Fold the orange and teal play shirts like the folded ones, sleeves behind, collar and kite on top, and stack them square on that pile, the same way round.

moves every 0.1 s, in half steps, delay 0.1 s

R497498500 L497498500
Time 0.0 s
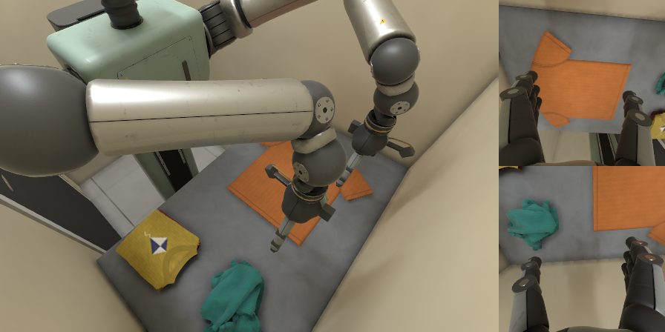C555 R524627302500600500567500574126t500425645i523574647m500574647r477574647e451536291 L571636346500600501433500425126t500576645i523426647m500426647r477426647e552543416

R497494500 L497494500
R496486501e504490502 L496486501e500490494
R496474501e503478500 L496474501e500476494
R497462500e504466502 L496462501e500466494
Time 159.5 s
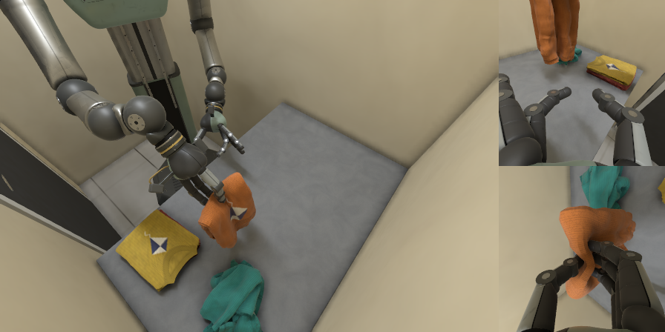C555 R480622315555574462439567542006t500496644i523517645m500521647r477513646e380605385 L465657376497531405400500503032t500526645i523398629m500476646r477397629e449617517

hold
hold
L501498503
L501498503
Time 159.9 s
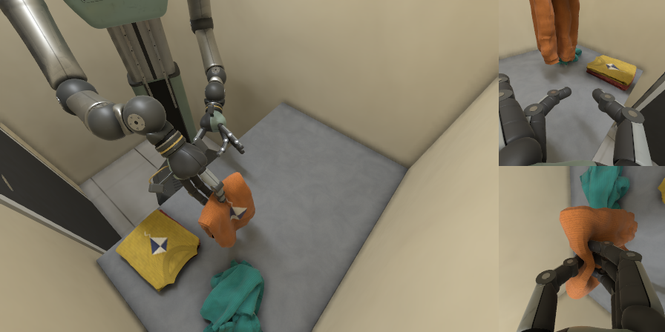C555 R480622315555574462439567543006t500496644i523517645m500521647r477513646e381605385 L465657376497531405400500503032t500526645i523398629m500476646r477397629e449617517

hold
hold
hold
hold
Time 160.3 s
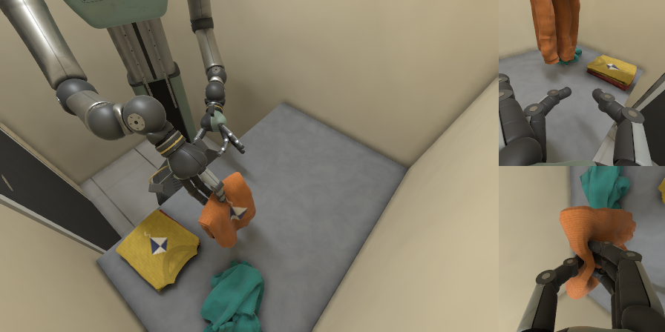C555 R480622315555574462439567542006t500496644i523517645m500521647r477513646e381605385 L465657376497531405400500503032t500526645i523398629m500476646r477397629e449617517

hold
hold
hold
hold
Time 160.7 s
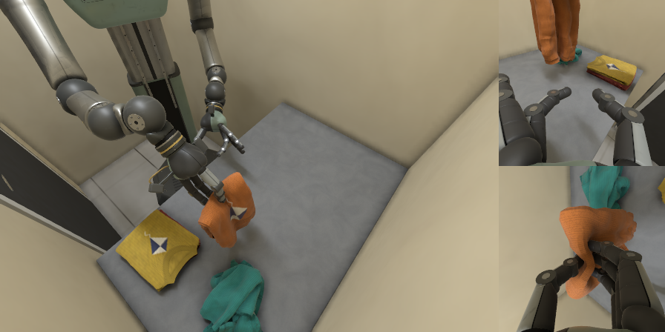C555 R480622315555574462439567542006t500496644i523517645m500521647r477513646e381605385 L465657376497531405400500503032t500526645i523398629m500476646r477397629e449617517

hold
hold
hold
hold
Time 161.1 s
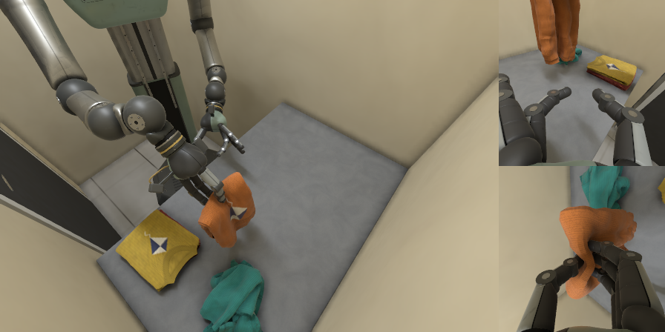C555 R480622315555574462439567542006t500496644i523517645m500521647r477513646e381605385 L465657376497531405400500503032t500526645i523398629m500476646r477397629e449617517

hold
hold
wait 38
R488498493
R477498483
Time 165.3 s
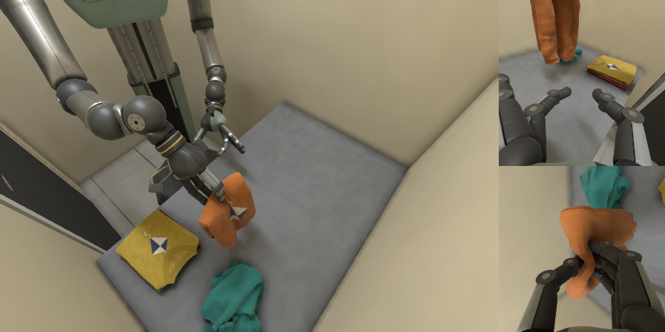C555 R480622315555574462439567542006t500496644i523517645m500521647r477513646e381605385 L465657376497531405400500503032t500526645i523398629m500476646r477397629e449617517

R470498478499500502500
R469500480501500503500
R469500480
R472500479e497500497
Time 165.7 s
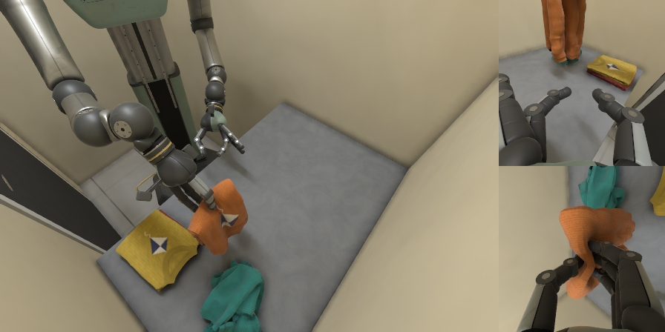C555 R474622310554575462438566543006t500496644i523517645m500521647r477513646e379604383 L465657376497531405400500503032t500526645i523398629m500476646r477397629e449617517

R472500479
R469502480501500503500
R470502478
R470502478
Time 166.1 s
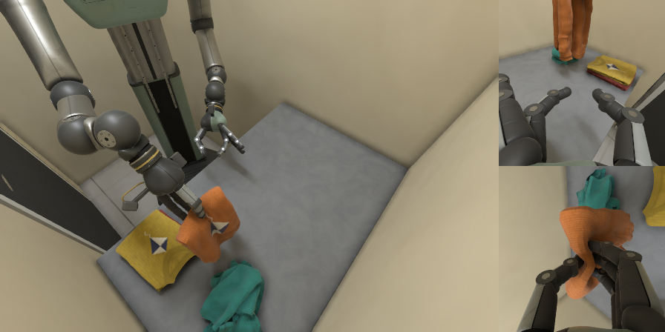C555 R468623305553576463438565543006t500496644i523517645m500521647r477513646e378604383 L465657376497531405400500503032t500526645i523398629m500476646r477397629e449618517

R472502479
R474502480
R474504480501500503500
R474504480
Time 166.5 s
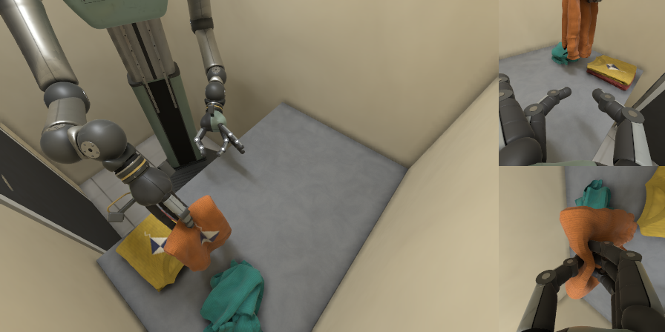C555 R463624300553576463437565543006t500496644i523517645m500521647r477513646e375604380 L465657376497531405400500503032t500526645i523398629m500476646r477397629e449618517

R475504478e495496491
R476508479
R476508481
R474508480
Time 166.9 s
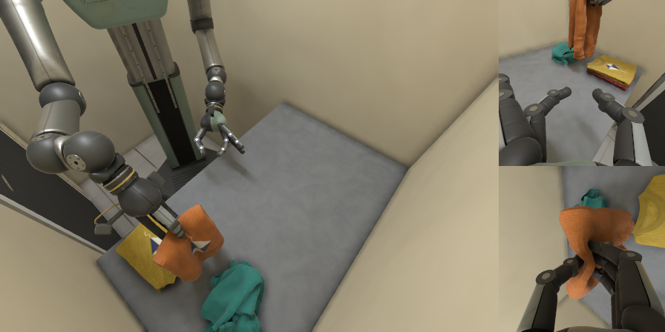C555 R458626295553577463437564544006t500496644i523517645m500521647r477513646e374603378 L465657376497531405400500503032t500526645i523398629m500476646r477397629e449618517

R476512479
R478512480
R479512482
R480512487
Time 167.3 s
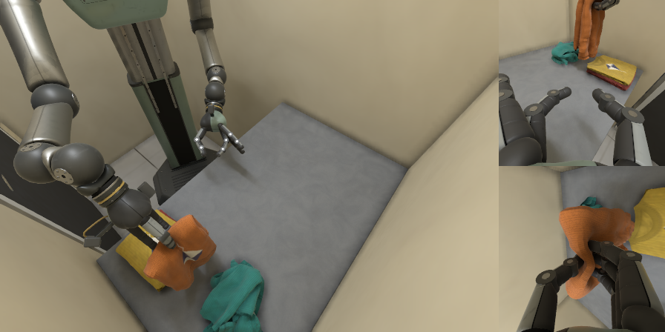C555 R453629290553577463437564544006t500496644i523517645m500521647r477513646e371602376 L465657376497531405400500503032t500526645i523398629m500476646r477397629e449618517

R484512491
R486512496
R486512503e482500496
R485512509e477502497
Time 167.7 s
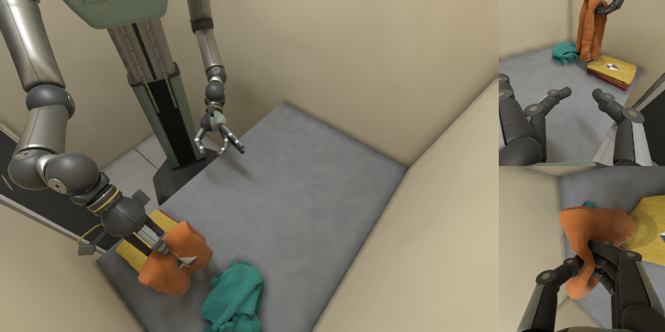C555 R449632288553577463437564544006t500496644i523517645m500521647r477513646e368602375 L465657376497531405400500503032t500526645i523398629m500476646r477397629e449618517

R481512514e479510504
R474512519e481516514
R473510523e481518518
R473510523e482518516
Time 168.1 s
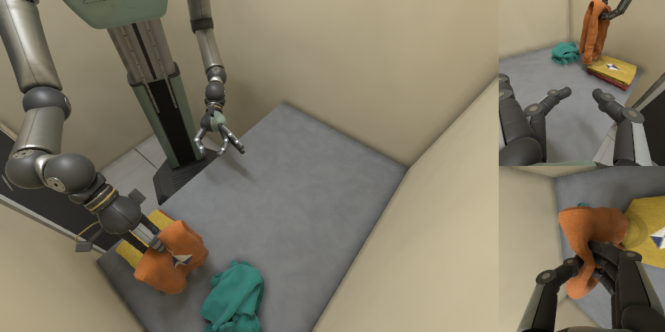C555 R445635291552577463437564544006t500496644i523517645m500521647r477513646e363604377 L465657376497531405400500503032t500526645i523398629m500476646r477397629e449618517

R473512521e482518516
R477512518e485514515
R478510516
R478510516
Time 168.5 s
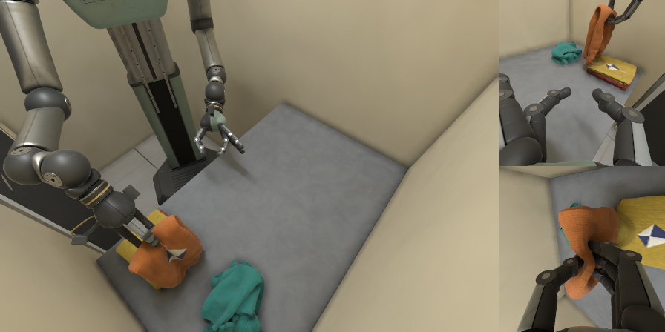C555 R440638295552577463437564544006t500496644i523517645m500521647r477513646e359608381 L465657376497531405400500503032t500526645i523398629m500476646r477397629e449618517

R478508516
R479510517
R480510515
R479512517
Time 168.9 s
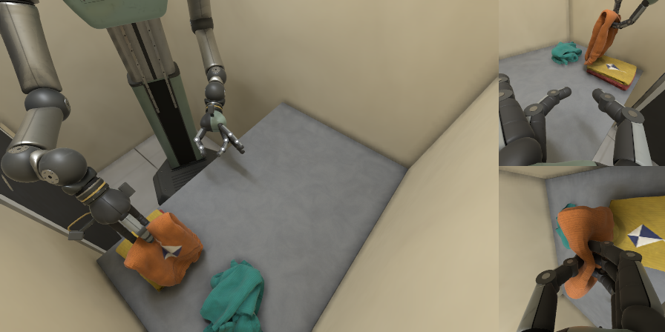C555 R435641298553577463437564544006t500496644i523517645m500521647r477513646e355611384 L465657376497531405400500503032t500526645i523398629m500476646r477397629e449618517

R478512516
R479514517500498500500
R480512515
R480514515e490512518
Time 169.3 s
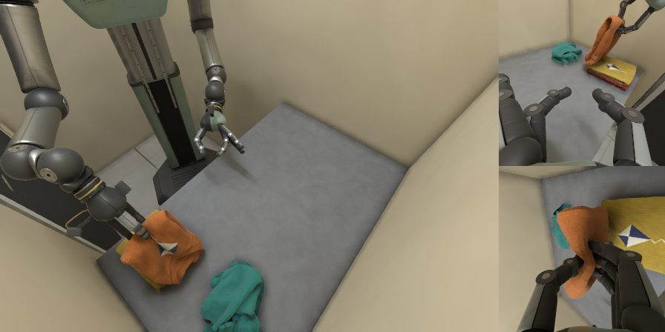C555 R431644301553577463437564543006t500496644i523517645m500521647r477513646e351613387 L465657376497531405400500503032t500526645i523398629m500476646r477397629e449618517

R480512515
R480514515
R480512515
R480514515
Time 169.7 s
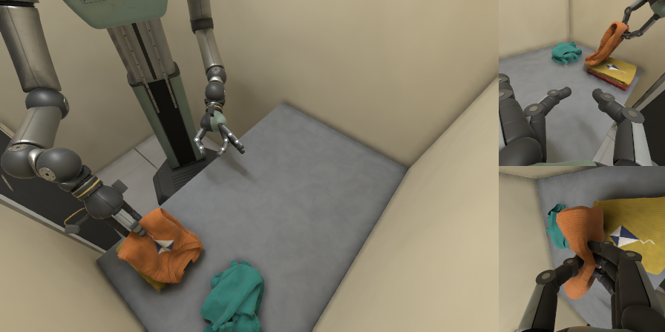C555 R426647304553577463437564543006t500496644i523517645m500521647r477513646e348616391 L465657376497531405400500503032t500526645i523398629m500476646r477397629e449618517

R483514514
R484512513
R490506509
hold
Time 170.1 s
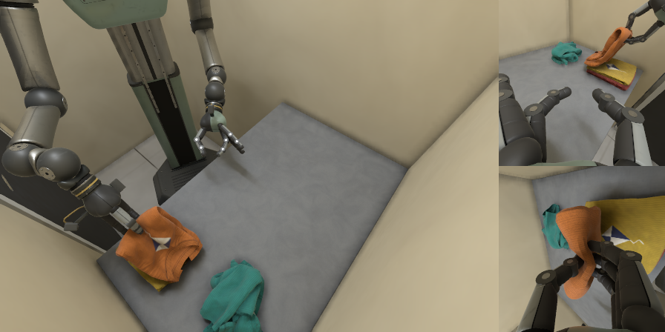C555 R423650307553577463437564543006t500496644i523517645m500521647r477513646e345617394 L465657376497531405400500503032t500526645i523398629m500476646r477397629e449618517

hold
hold
hold
hold
R501498503
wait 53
R492504508
R485512513
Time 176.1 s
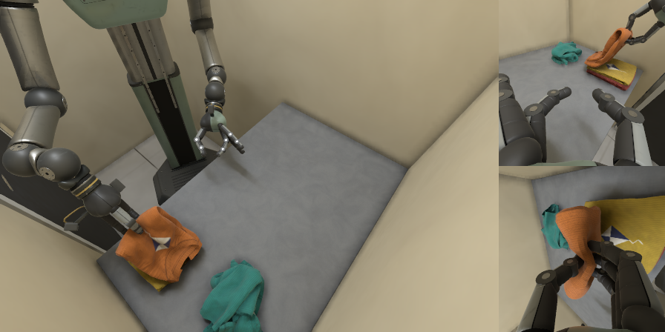C555 R423650307553577464437564543006t500496644i523517645m500521647r477513646e344617394 L465657376497531405400500503032t500526645i523398629m500476646r477397629e449618517

R482516516498502499500
R482518516
R481522518e484510526
R479522519498500499500e484508528
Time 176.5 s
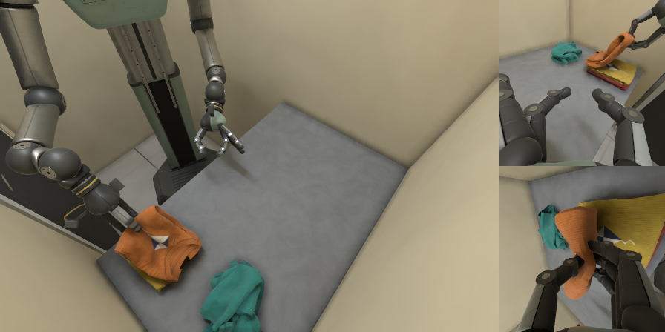C555 R419654309553576463437565543006t500496644i523517645m500521647r477513646e341619399 L465657376497531405400500503032t500526645i523398629m500476646r477397629e449618517

R479524519e481508529
R477526518498500499500
R476528520499500497500
R477528518
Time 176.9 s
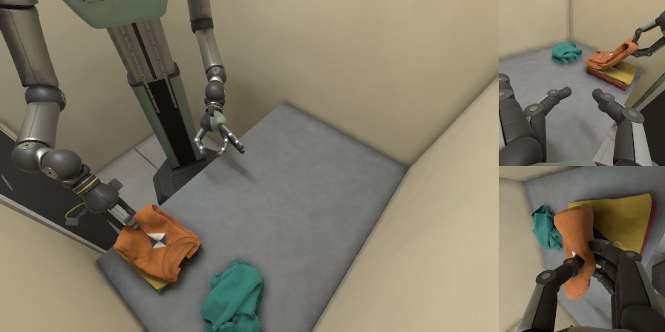C555 R415660313553576462437565543006t500496644i523517645m500521647r477513646e337621405 L465657376497531405400500503032t500526645i523398629m500476646r477397629e449618517

R479528519498502499500e469500521
R479530519496502500500e458496517
R479528517e462496516
R479526517496500498500e464494513
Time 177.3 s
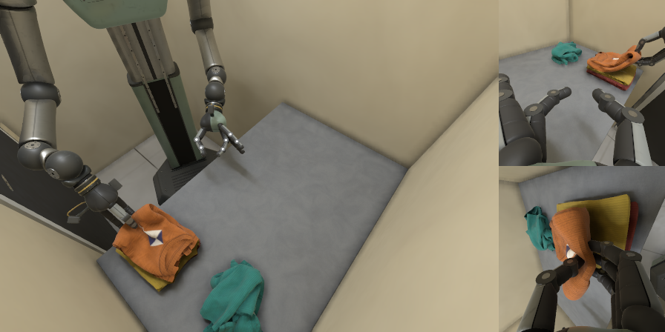C555 R410666316553575460438566542006t500496644i523516645m500521647r477513646e329621409 L465657376497531405400500503032t500526645i523398629m500476646r477397629e449618517

R482526516e464490508
R485524515498500499500e473492508
R485522513498500499500e479494508
R489518510e480496506
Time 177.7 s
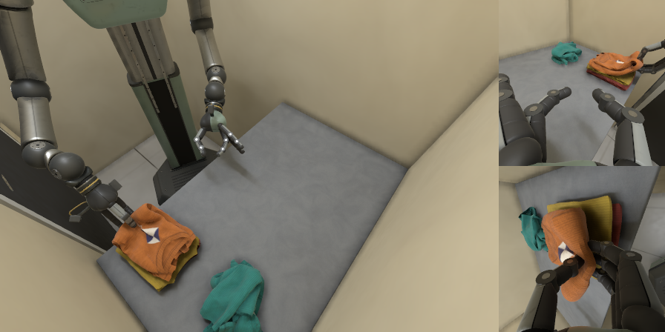C555 R406672319554574459439567541006t500496644i523516645m500521647r477513646e322619412 L465657376497531405400500503032t500526645i523398629m500476646r477397629e449618517

R493510506498500499500e487496501
hold
hold
hold
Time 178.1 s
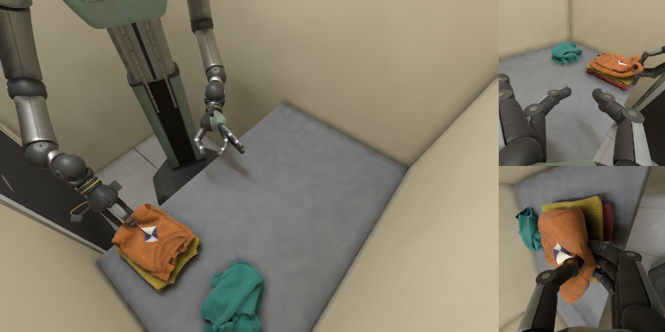C555 R404675320554573458439568541006t500496644i523516645m500521647r477513646e320618412 L465657376497531405400500503032t500526645i523398629m500476646r477397629e449618517

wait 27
R498500504496500498500
R498504506493500495500e484496506
R497506507492500492500e477492508
R498504506491502492500e479494508
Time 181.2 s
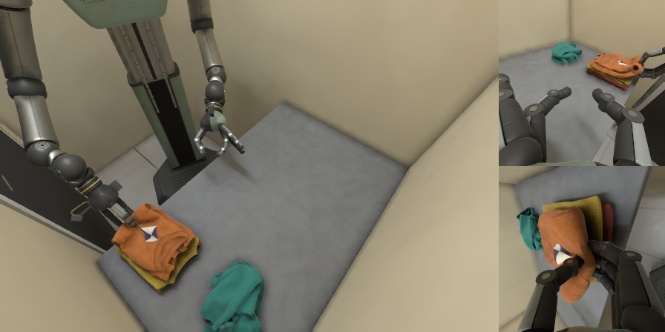C555 R404676321555571457440570539006t500496644i523516645m500521647r477513646e318618413 L465657376497531405400500503032t500526645i523398629m500476646r477397629e449618517

R498506506492502492500
R498506506492500492500e486494507
hold
R498500504
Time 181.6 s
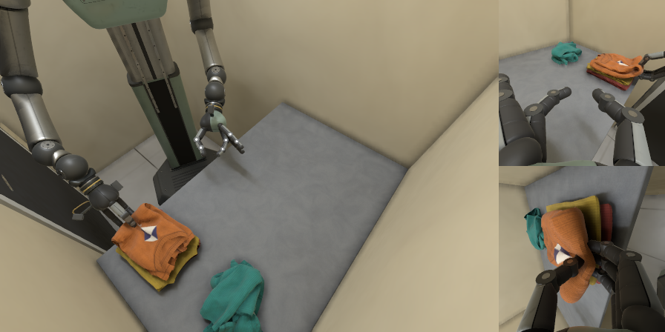C555 R404677321559565452445576535006t500496644i523516645m500521647r477513646e314617415 L465657376497531405400500503032t500526645i523398629m500476646r477397629e449618517

hold
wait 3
Rt500503496i500501500m500492497r500499499
Rt500487500i500506501m500500498r500507500
Rt500477501i500510502m500506499r500513501
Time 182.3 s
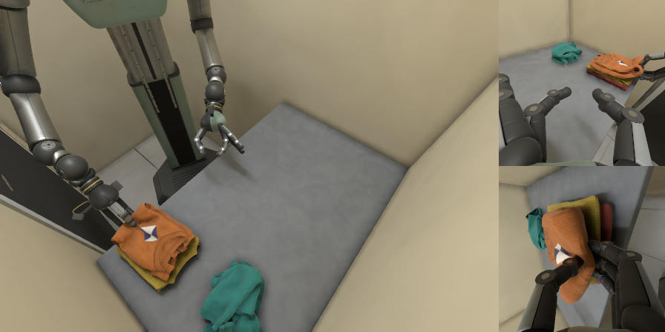C555 R404677321559565452445576535008t500495644i523517645m500520647r477514646e314617415 L465657376497531405400500503032t500526645i523398629m500476646r477397629e449618517

Rt500477501i500509502m500508500r500513501
Rt500480500i500506501
Rt500491500m500503500r500504500
Rt500497500
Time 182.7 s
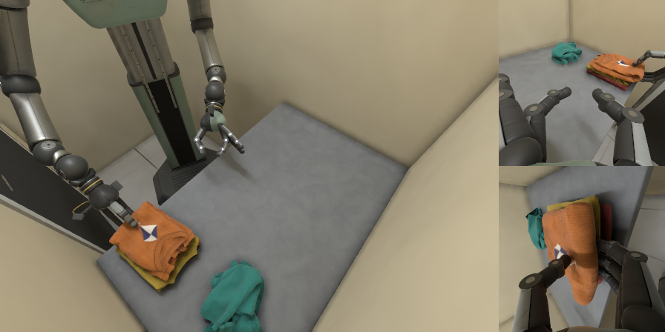C555 R404677321559565452445576535037t500472645i523526647m500527647r477526647e314617415 L465657376497531405400500503032t500526645i523398629m500476646r477397629e449618517

hold
Rt500501500
R499496502
hold
R498498504
R498498504
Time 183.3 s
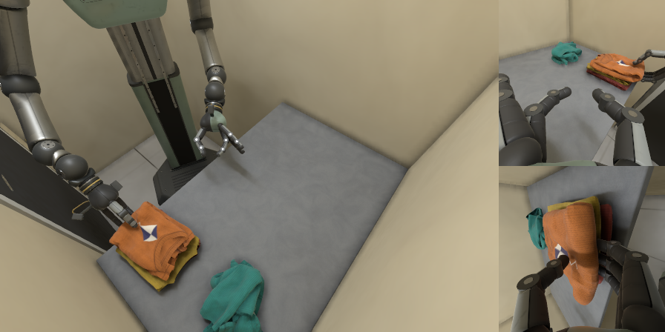C555 R403677321559565452445576535038t500471645i523527647m500527646r477527647e314616415 L465657376497531405400500503032t500526645i523398629m500476646r477397629e449618517

R498496504
R498496504
R498496506
R495496507
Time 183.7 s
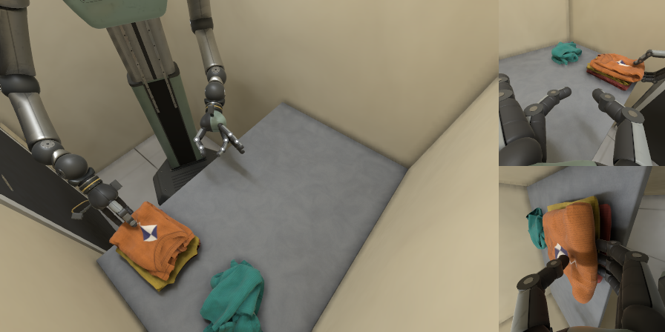C555 R403677322559565452445576535038t500471645i523527647m500527646r477527647e313616416 L465657376497531405400500503032t500526645i523398629m500476646r477397629e449618517

R494496508497502501500
R492496509
R489496515
R485494515497500501500
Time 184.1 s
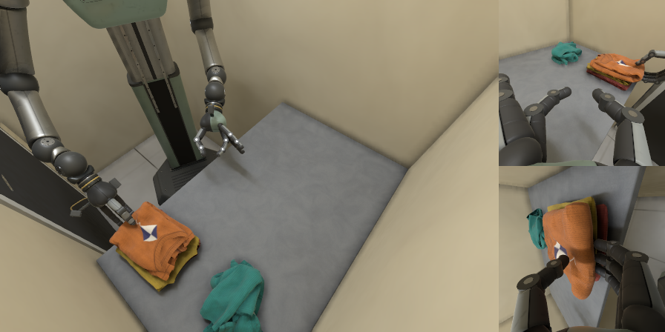C555 R401676323559564451445576535038t500471645i523527647m500527646r477527647e312616417 L465657376497531405400500503032t500526645i523398629m500476646r477397629e449618517

R485492515
R484494517499502502500
R484492517
R485492515497500501500
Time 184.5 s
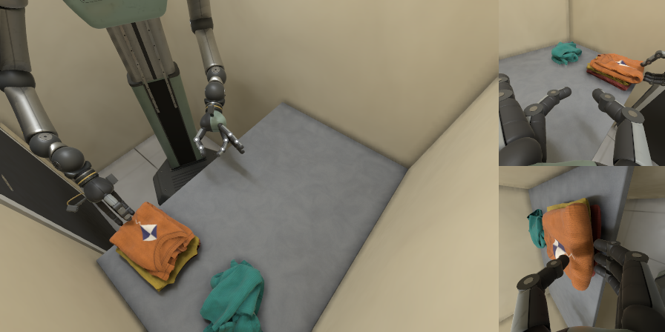C555 R398675327558565450445576534038t500471645i523527647m500527646r477527647e308615420 L465657376497531405400500503032t500526645i523398629m500476646r477397629e449618517

R487490514497500501500
R490488513499502502500
R494484515498502504500
R495476515498502506500
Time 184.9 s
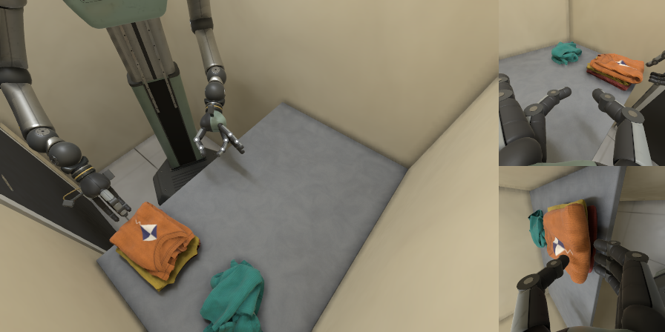C555 R395673329556565449444576534038t500471645i523527647m500527646r477527647e305613423 L465657376497531405400500503032t500526645i523398629m500476646r477397629e449618516

R498470519
R500462520498502504500e490496513
R504458521498502504500e490496513
R506456522498502504500e490494509
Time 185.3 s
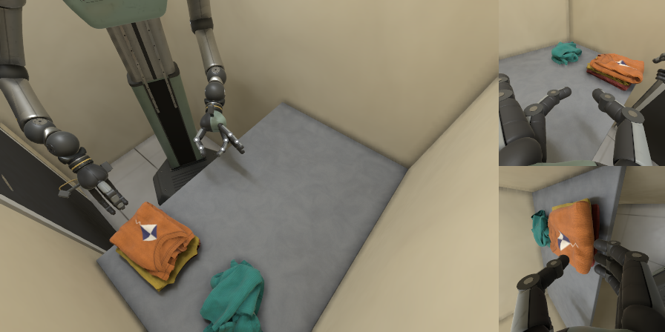C555 R394666333554566447442574534038t500471645i523527647m500527646r477527647e302612426 L465657376497531405400500503032t500526645i523398629m500476646r477397629e449618516

R504456521500502504500e489494504
R503472514e495496502
hold
hold
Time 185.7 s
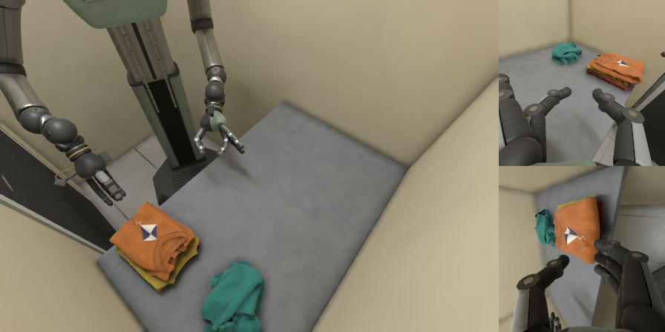C555 R395659336552567447441573534038t500471645i523527647m500527646r477527647e300611427 L465657376497531405400500503032t500526645i523398629m500476646r477397629e449618516

hold
R498508499500498500500
R495516496502498501500
R495520496504498500500
R496520494504498500500
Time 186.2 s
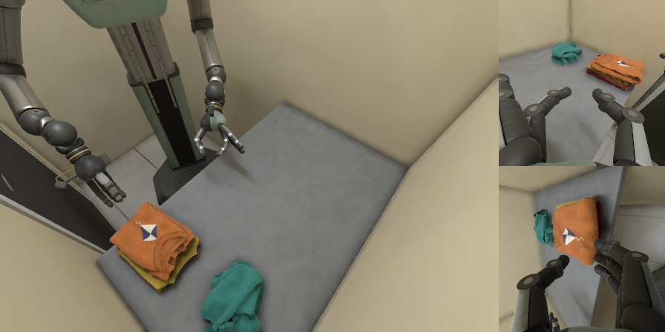C555 R395662335552568448440573534038t500471645i523527647m500527646r477527647e300610426 L465657376497531405400500503032t500526645i523398629m500476646r477397629e449618516

R498520495506498501500
R498520495506498501500
R498520495504498500500
R499520493504498500500
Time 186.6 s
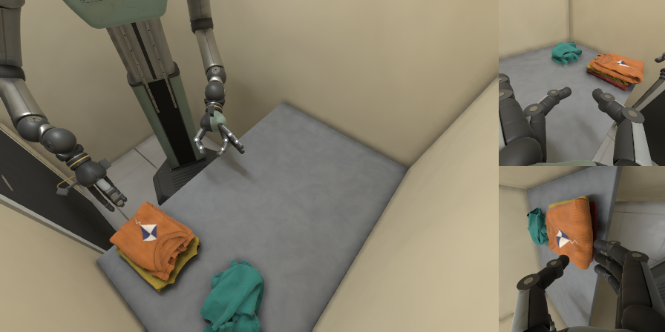C555 R394666334553570451440571537038t500471645i523527647m500527646r477527647e301611423 L465657376497531405400500503032t500526645i523398629m500476646r477397629e449618516

R501518492506498501500
R503516493506498501500
R503516493506498501500
R504516495506498501500
